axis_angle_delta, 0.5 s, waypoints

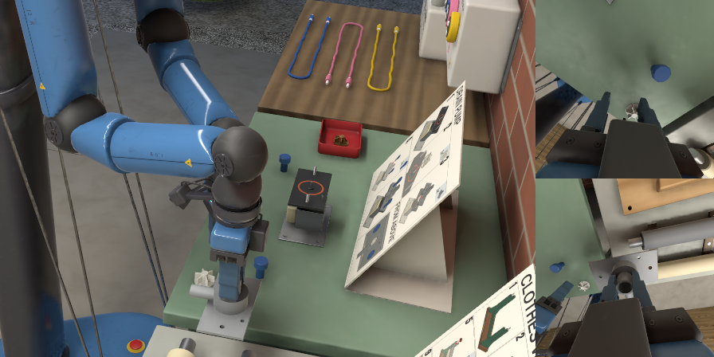R 424 -365 992, 0 0 -100, -1 -100 0, 27. L 362 -152 887, 0 0 -100, 54 -84 0, 50. Base. Camera 580 -1199 1717, -12 84 -53, 98 19 8

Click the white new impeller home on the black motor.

right position: 0.1 -0.1 -0.1; rotation: -0.02 0.06 1.00 0.4; gripper: 0.0
left position: 0.1 0.0 0.0; rotation: 0.15 0.05 -0.99 0.8
base: -0.4 -1.3 -4.3
